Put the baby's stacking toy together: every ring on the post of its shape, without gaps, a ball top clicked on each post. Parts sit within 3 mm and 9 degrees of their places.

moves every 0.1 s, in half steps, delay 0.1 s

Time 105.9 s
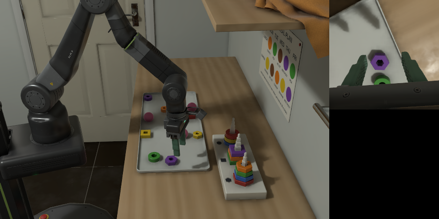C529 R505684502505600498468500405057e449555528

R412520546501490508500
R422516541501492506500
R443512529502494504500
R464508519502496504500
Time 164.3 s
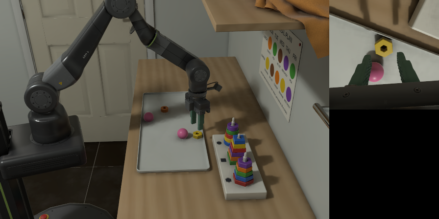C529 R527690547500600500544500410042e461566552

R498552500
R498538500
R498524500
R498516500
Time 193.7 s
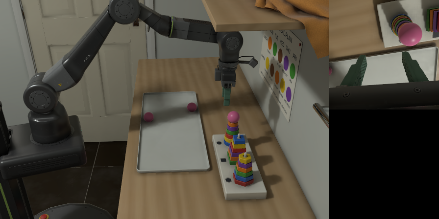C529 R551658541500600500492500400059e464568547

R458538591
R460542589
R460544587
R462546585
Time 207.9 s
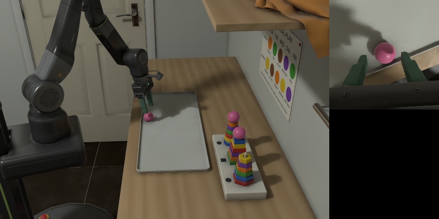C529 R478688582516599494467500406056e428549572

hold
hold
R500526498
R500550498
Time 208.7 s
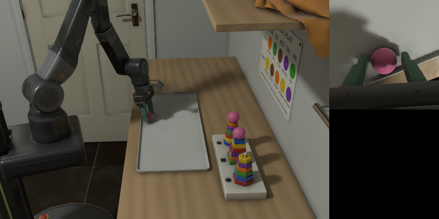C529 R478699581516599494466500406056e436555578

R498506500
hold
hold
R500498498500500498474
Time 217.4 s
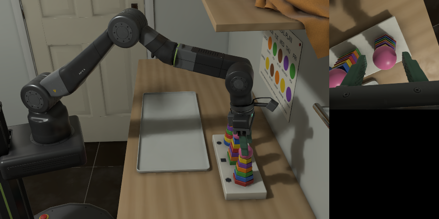C529 R558662473516599494464500407059e469578515

R434422502500500500540
R431440504500500500530
R444464503
R460482500
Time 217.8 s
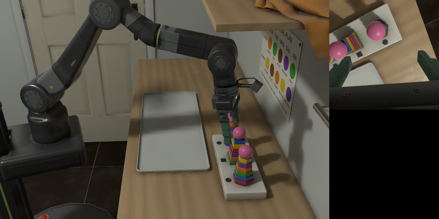C529 R545647473517598494465500407110e457564517

R480494500
R492498501
hold
hold
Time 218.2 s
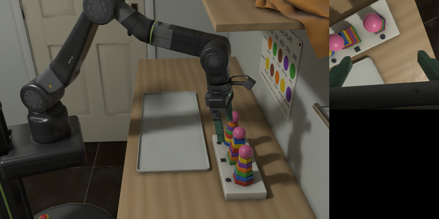C529 R541646473516598494464500407110e453560518

hold
hold
hold
hold
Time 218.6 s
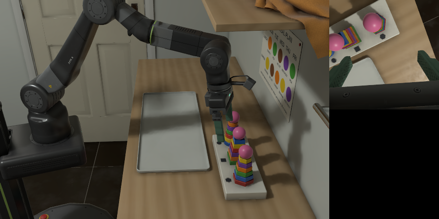C529 R541646473516598494464500407110e453560518

hold
hold
hold
hold
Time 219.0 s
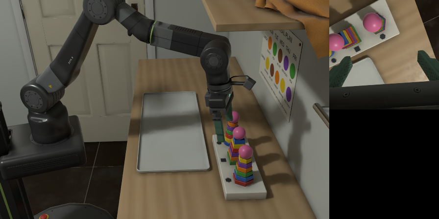C529 R541646473516598494464500407110e453560518

done
